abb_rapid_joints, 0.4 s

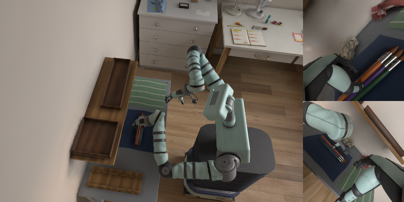R joints 131 74 -61 136 -127 121 -130, 429 -125 994, 0 0 -100, 100 0 0, 81, tips 13 -10 103, 18 89 104, 3 90 105. L joints 92 27 -47 95 79 -127 112, 625 -11 843, 6 0 -100, -100 -2 -6, 24, tips 13 -21 104, 18 -58 106, 3 -57 105. Torso joints 84. Base. Camera 523 629 2111, 3 -55 -83, -99 -12 4
T_ROB_R: MoveAbsJ [130.5,74.4,-60.8,136.1,-127.0,120.8,-129.6], vmax, fine, tool0;
T_ROB_R: g_MoveTo 80.6;
T_ROB_R: Set_thumb [12.6,-10.3,103.3];
T_ROB_R: Set_index [17.8,89.0,104.3];
T_ROB_R: Set_middle [3.4,89.6,105.3];
T_ROB_L: MoveAbsJ [92.2,27.4,-47.0,95.0,79.0,-126.6,112.3], vmax, fine, tool0;
T_ROB_L: g_MoveTo 24.1;
T_ROB_L: Set_thumb [13.2,-20.9,103.9];
T_ROB_L: Set_index [17.9,-57.8,105.7];
T_ROB_L: Set_middle [3.5,-57.4,105.0];
Set_torso [83.6];
Set_base [0.0,0.0,0.0];

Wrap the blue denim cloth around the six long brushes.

T_ROB_L: MoveAbsJ [94.0,30.6,-43.3,93.1,82.3,-125.2,105.0], vmax, fine, tool0;
T_ROB_L: g_MoveTo 24.8;
T_ROB_L: Set_thumb [13.2,-20.7,104.0];
T_ROB_L: Set_index [17.9,-57.9,105.6];
T_ROB_L: Set_middle [3.5,-57.5,105.0];
